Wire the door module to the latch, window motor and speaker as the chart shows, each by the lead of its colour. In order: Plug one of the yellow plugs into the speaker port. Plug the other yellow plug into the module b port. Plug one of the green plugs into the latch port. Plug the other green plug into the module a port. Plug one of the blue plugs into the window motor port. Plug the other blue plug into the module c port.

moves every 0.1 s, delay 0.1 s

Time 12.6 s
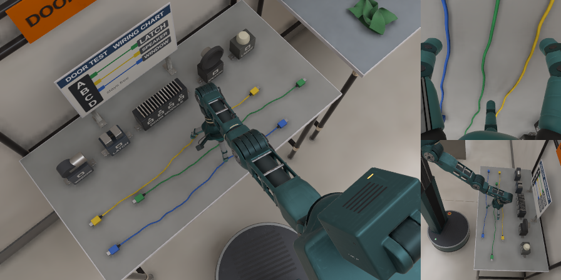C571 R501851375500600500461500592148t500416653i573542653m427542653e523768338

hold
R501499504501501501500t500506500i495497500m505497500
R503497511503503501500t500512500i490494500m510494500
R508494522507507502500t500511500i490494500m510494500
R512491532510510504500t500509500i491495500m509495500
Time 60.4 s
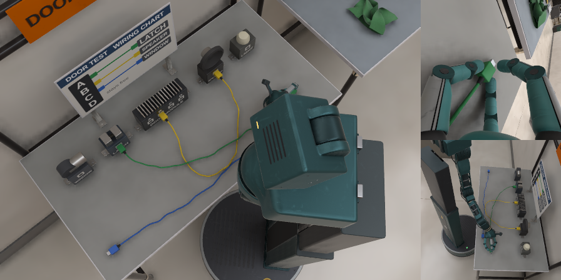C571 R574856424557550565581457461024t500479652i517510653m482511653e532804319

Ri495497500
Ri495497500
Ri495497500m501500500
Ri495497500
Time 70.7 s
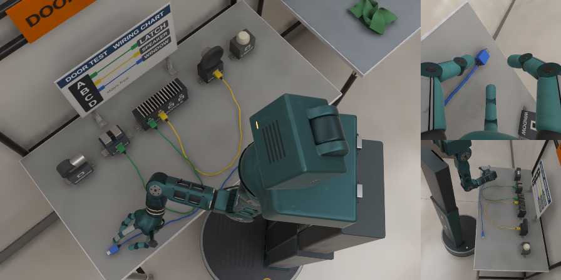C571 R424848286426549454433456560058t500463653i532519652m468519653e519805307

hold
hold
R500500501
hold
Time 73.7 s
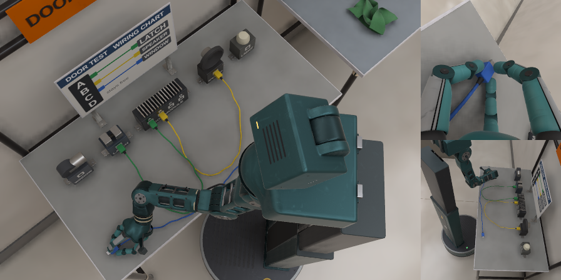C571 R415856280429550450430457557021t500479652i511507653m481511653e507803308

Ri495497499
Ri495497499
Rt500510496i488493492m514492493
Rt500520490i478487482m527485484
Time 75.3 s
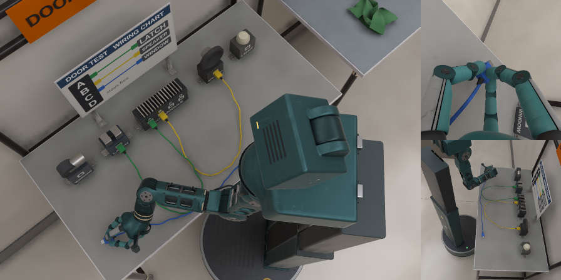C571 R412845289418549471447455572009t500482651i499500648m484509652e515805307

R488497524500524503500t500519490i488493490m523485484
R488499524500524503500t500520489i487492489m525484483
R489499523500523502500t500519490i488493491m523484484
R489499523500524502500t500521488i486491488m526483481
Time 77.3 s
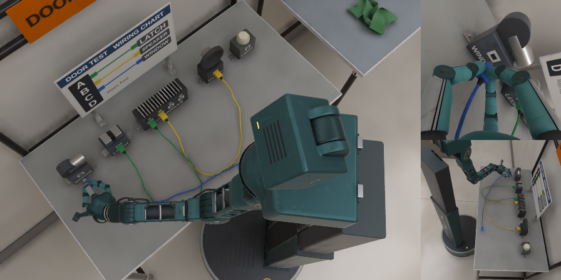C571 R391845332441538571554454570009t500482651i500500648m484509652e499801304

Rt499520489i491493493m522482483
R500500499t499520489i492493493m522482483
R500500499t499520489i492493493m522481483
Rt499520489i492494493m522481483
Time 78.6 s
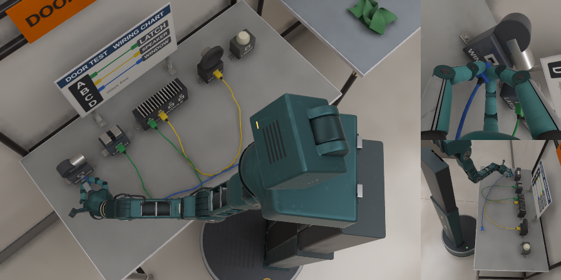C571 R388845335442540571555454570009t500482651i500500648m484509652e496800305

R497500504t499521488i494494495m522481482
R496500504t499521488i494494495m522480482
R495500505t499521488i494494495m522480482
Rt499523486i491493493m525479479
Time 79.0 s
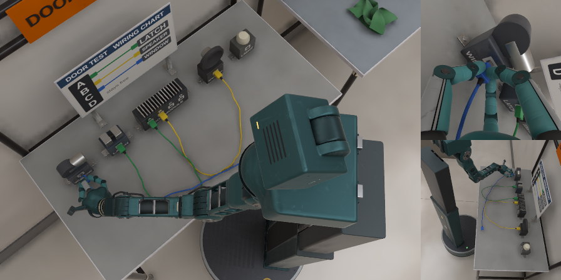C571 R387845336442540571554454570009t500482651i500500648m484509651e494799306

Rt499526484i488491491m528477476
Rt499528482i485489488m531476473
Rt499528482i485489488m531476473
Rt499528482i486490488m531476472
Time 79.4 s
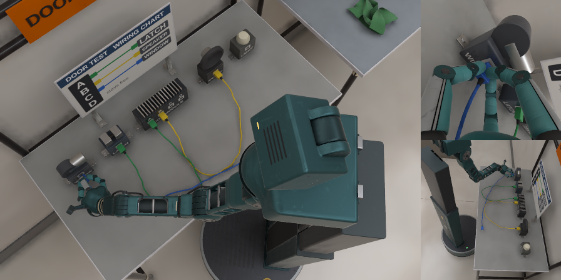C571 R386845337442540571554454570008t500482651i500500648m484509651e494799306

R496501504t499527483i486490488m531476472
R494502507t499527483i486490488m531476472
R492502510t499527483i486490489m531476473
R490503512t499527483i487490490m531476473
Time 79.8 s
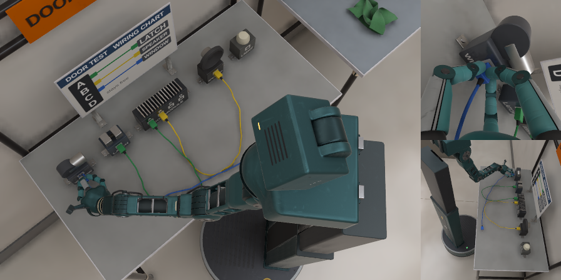C571 R386845337442540571554454570008t500482651i500500648m484509651e493799306

R490503511t499527483i487490490m531476473
Rt500525486i477486477m532482476
R495501505
R498500502
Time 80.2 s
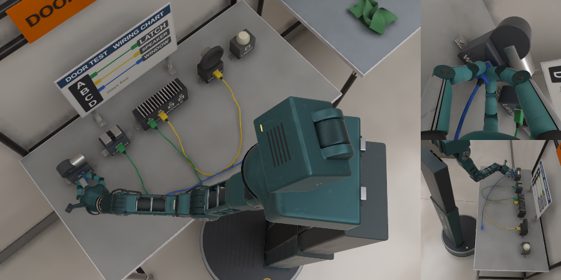C571 R385845338442540571554454570008t500482651i500500648m484509651e491798307

R500500499
R502500498
hold
Rt500523487i479488481m530483479
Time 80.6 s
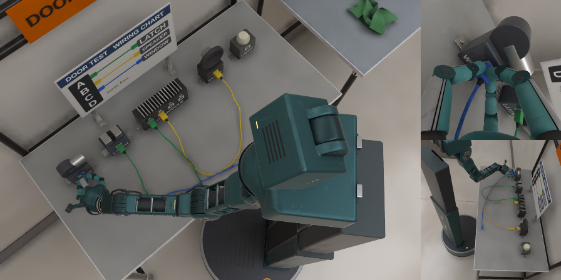C571 R385845338442540571555454570009t500482651i499500648m484509651e493799306

R501500498t500520489i482490484m527484482
Rt500522488i481489483m528484481
Rt500524486i479487479m531482477
Rt500520490i482490484m526485483
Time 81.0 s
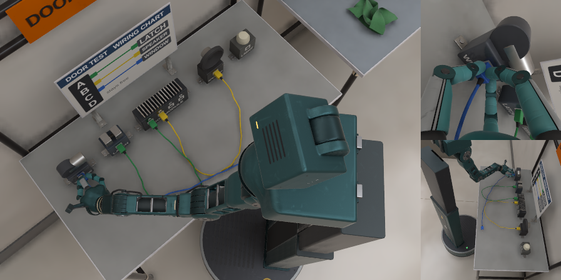C571 R385845338442540571555454570009t500482651i499500648m484510652e493799306

R500500499t500507497i494496495m509495495
R499500500t500499500i501500500m499500500
R499500501t500499500i501501500
R501499500t500498500i502501500m499501500
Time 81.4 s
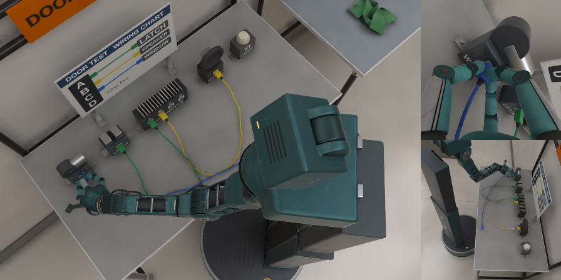C571 R385845338442540571555454570011t500480651i500500648m482511652e492799306

R506493494t500498499i502501500
R512486487t500494500i508504502m496502500
R519479484500501500500t500488501i520511504m489506500
R525477485500504500500t500483501i527516504m485508500
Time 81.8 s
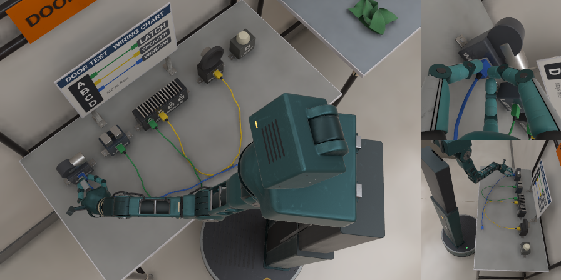C571 R389841335442540571554454570019t500476651i504503649m479512652e496800305

R535481494499508501500i524514503m489506500
R544487504499513501500t500494500m495503500
R552494516499518500500t500500501
R555499525499521500500t500502500i503502500
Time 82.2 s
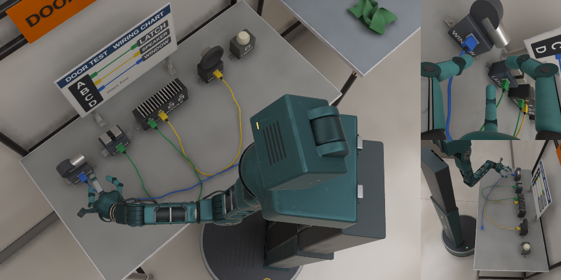C571 R405834333452541578564455563058t500461652i530517652m467519652e508804303

R557503530499523500500t500501500
R557504531499524500500
R557504531499524500500
R556504532499523500500
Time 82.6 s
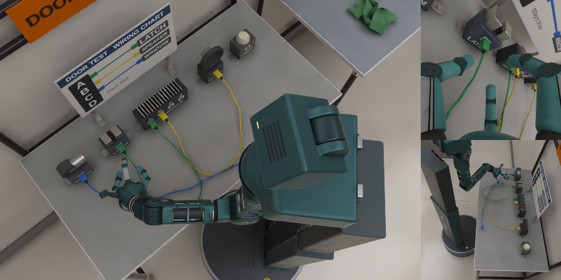C571 R429835345479543588580457541058t500463652i532519652m467519652e521806304

R556503532499523500500
R557503531499523500500
R557503531499524500500
R557504532499524500500
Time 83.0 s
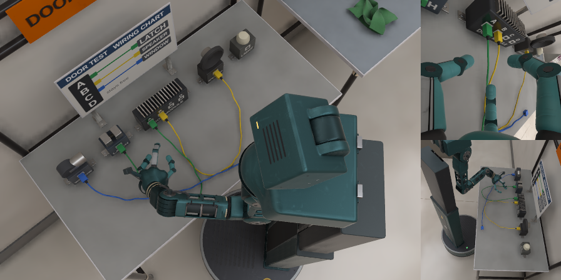C571 R454836358508545589590458514058t500463652i532519652m467519652e531806304

R555504533499523500500
R555503534499523500500
R555503535499524500500
R555503535499524500500
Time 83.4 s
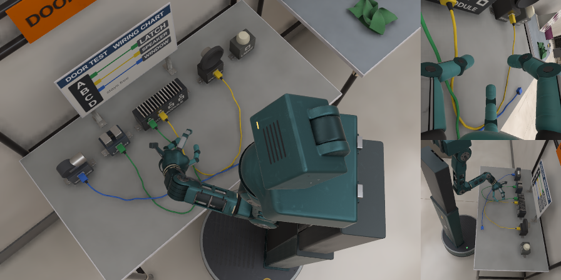C571 R479838371536547580589458484058t500463652i532519652m467519652e536805302

R556504533499523500500
R557504531499522500500
R559504524499519500500
R561504515500515500500
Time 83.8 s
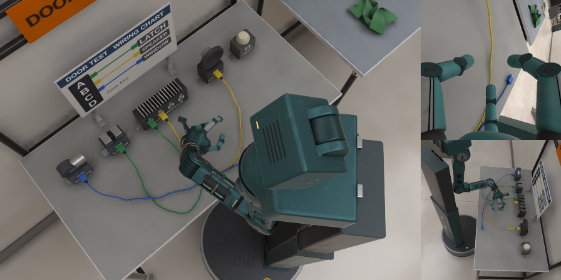C571 R504839383560549563580458457058t500463652i532519652m467519652e536805298

R560507502499509499500
R556511491499504499500
R550514482499499500500
R544515477500496500500
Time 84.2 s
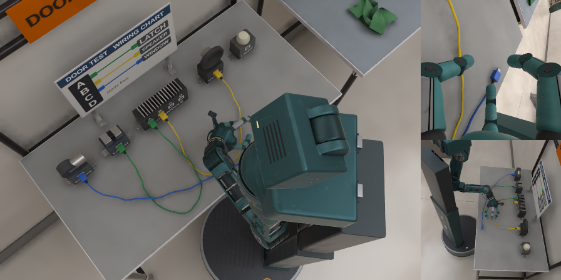C571 R528843382567550555574457449058t500463652i532519652m467519652e539803288

R534513477500495499500
R525511481500495499500
R513507490
hold
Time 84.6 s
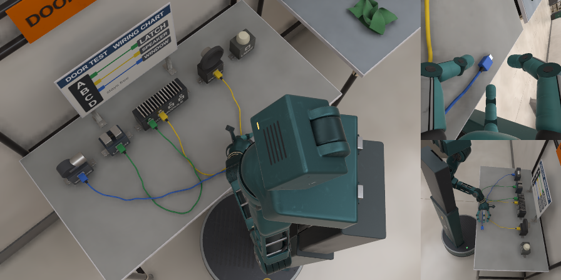C571 R541848373563550559578457454058t500463652i532519652m467519652e539798271

hold
hold
hold
hold
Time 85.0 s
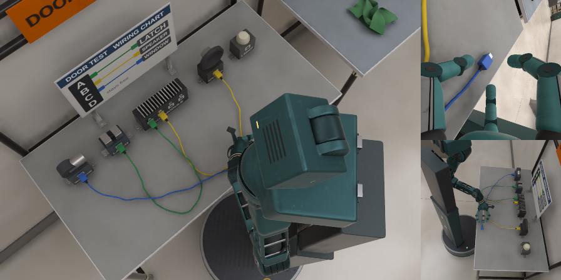C571 R541848373563550560578457454058t500463652i532519652m467519652e538797269

R506502504t500505500i496498500m504498500
R513505509499499500500
R516510513t500505500i496498500m504498500
R515513512t500505500i496498500m504498500
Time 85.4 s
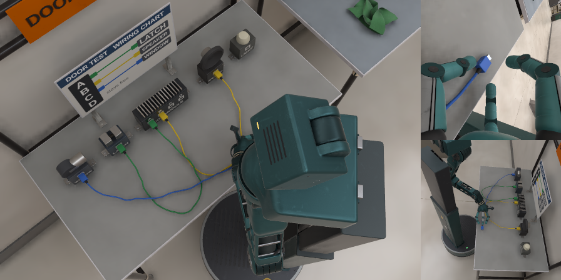C571 R545850375563550560578456455051t500467652i529517652m470517652e534798269

R511514509t500505500i496498500m504498500
R507514505t500505500i496498500m504498500
R503509502t500505500i496498500m504498500
Rt500505500i496498500m504498500
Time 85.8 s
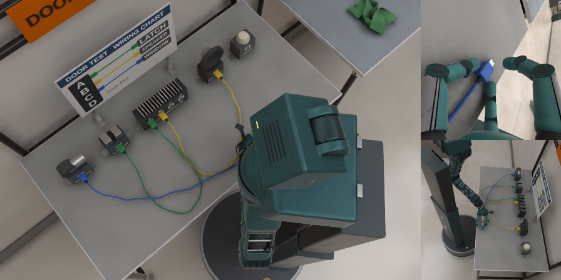C571 R549856379563550560578456455040t500473652i525514652m475514652e527800273

Rt500504500i496498500m504498500
Rt500505500i496498500m504498500
Rt500505500i496498500m504498500
Rt500505500i496498500m504498500
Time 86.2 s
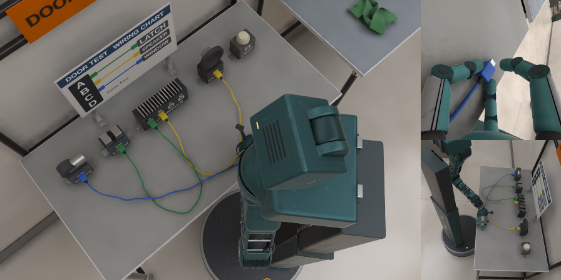C571 R549856378563550560578456455030t500479652i521512652m479512652e527800273

Rt500505500i496498500m504498500
Rt500499500i496498500m499500500
Ri496498500
Ri496497500
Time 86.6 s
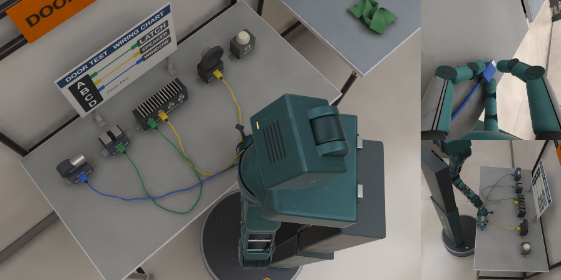C571 R549856378562550560578456455025t500480653i516509652m480512653e527800273

Ri496497500
Ri496497500
Ri495497500
Ri495497500
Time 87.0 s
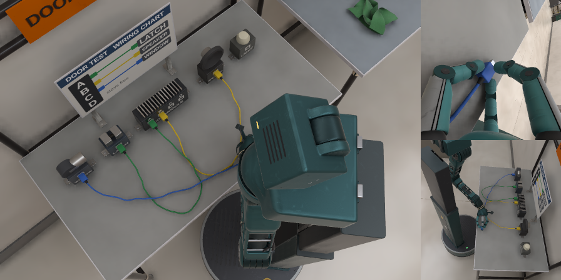C571 R549856378563550560578456455022t500479653i512507653m480512653e527800273

Ri495497500
Ri495497500
Rt500505498i494496496m507496497
Rt500517492i482489486m520488489
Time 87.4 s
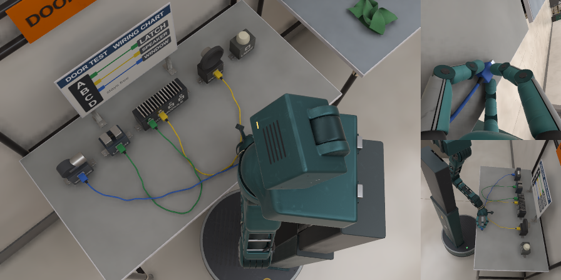C571 R549856378563550560578456455018t500480653i506503653m480512653e527800273

Rt500501500i499499500m501499500
Rt500510496i490494495m513493494
R499498500500499500500t500518490i482490486m523487486
R495489500501497500500t500520489i481489484m524486485
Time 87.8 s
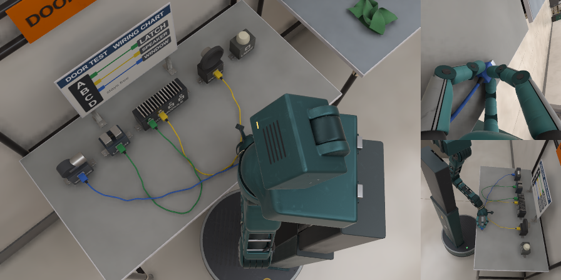C571 R549856379562550560578456455010t500482652i501501650m482510652e527800273

R489480501501494500500i482490485
R480473502501488500500t500518490i483490486
R472472503501483500500
R466480504502480500500t500520489i482489485m524485484
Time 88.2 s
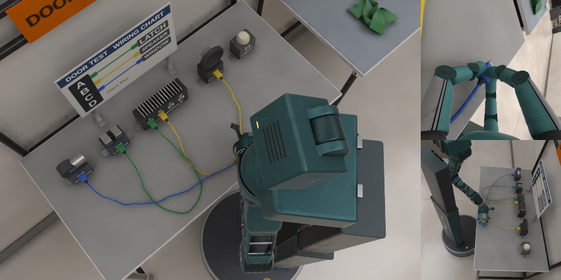C571 R543847379554550568583457465009t500483651i500500649m482510651e528799270

R463489506502478500500t500522487i479488482m527483481
R461496506502477500500t500525485i476486478m530481477
R461499506502477500500t500526484i475486477m531481476
R461500506502476500500m531481476
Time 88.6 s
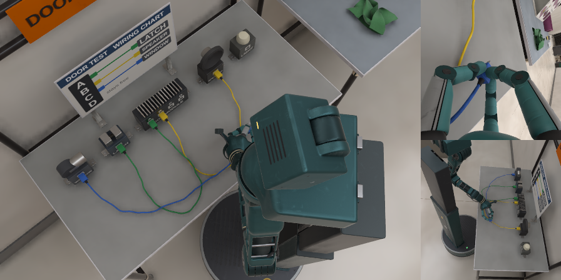C571 R527842382531547583590457491009t500483651i499500649m483510651e529798268

R461500507502476500500m531480476
R461500507502477501500i476486478m531480477
R461500507502477501500m531480477
R461500506502476500500m531480477
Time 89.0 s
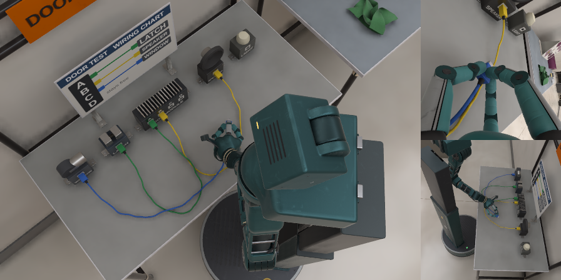C571 R510842385502545589588457519009t500483651i499500649m483510651e530799271

R461500507502476500500m531480476
R462500507502477500500m530480476
R462499507502477500500m530480476
R461499507502476500500m530479476
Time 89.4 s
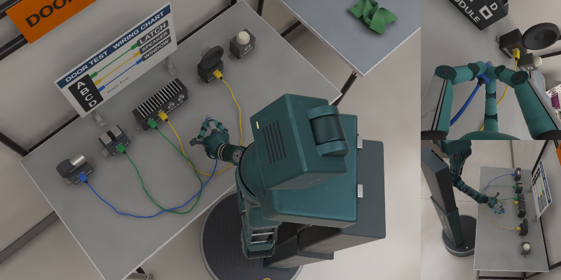C571 R493842388472542587577456546009t500483651i499500649m483510651e529802280

R462500508502477501500i477486478m530479476
R462503510501479501500m530479476
R463506513501481500500t499526484m530479476
R470509515501487500500t499526484i477486479m530479476
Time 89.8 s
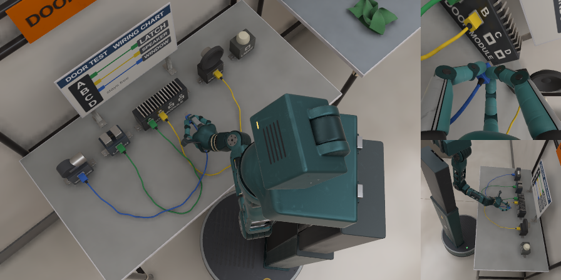C571 R476843392446539575559455567009t500483651i499500649m483510651e529805294

R480510514500494500500t499526484m530479476
R490506508t499526484m530479476
Rt499524486i479488482m527480479
Rt499518490i486492489m521483485
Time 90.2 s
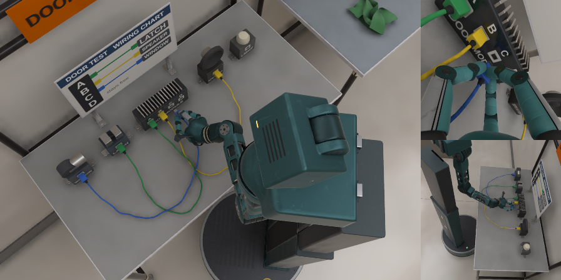C571 R468846397440539570553454571009t500483651i499500649m483510651e527806305

R501500499t499518490m521483485
Rt499519490m521483485
Rt499519490m521482485
R498500502t499519490m521482485
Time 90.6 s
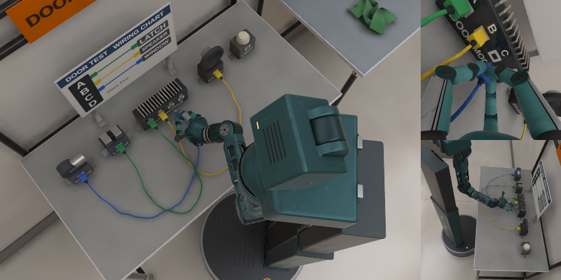C571 R468846397440539570553454571009t500483651i500500649m483510651e527806305

R496500504t499519490i486492490m521482485
R494499505t499519490m521482485
R494498506t499519490m521482485
R495498506t499519489m521482484
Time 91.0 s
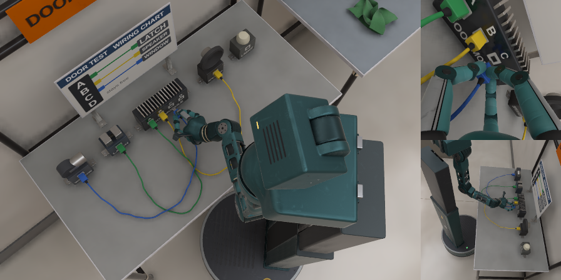C571 R466846398440539570553454571009t500483651i500500650m483510651e526806307

R496500505t499519489m521482484
R496500504t499520489i487492490m521482484
R496500504t499520489m521482484
R496500504t499520489m521481484
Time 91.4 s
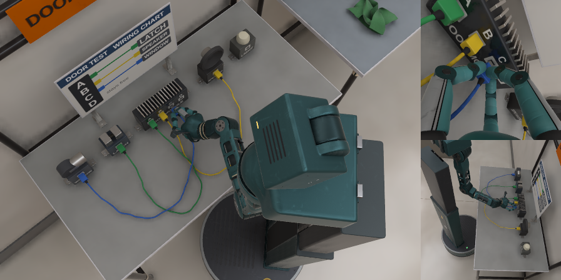C571 R465845400440539570553454571009t500483651i500500650m483510651e526806309

R496500504t499520489i487492490m521481484
R497500504t499521488i486491489m523480483
R497501504t499524486i483490486m526479480
Rt499526484i480488483m529477476
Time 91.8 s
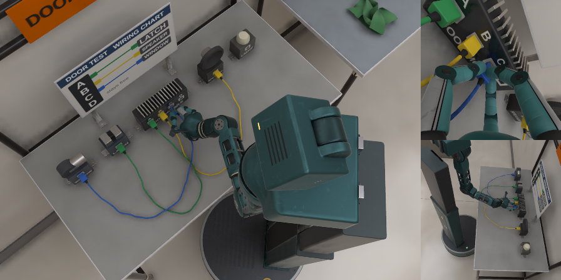C571 R464845401440539570553454571009t500483651i500500649m483510651e525806311

Rt499527483i479487482m530477475
Rt499527483m530477475
R498501503t499527483m530477475
R495502506t499527483i479488482m530477475
R492503509500501499500t499527482m530476474
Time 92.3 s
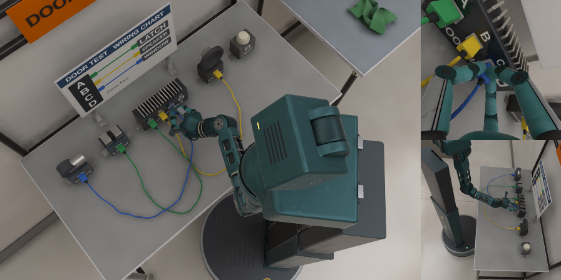C571 R464845402440539570553454571009t500483651i500500649m483510651e525806311

R490503511t499527483m530476475
R490504512t499527483i480488483m530476475
Rt500525485i474485474m531482477
R494503507
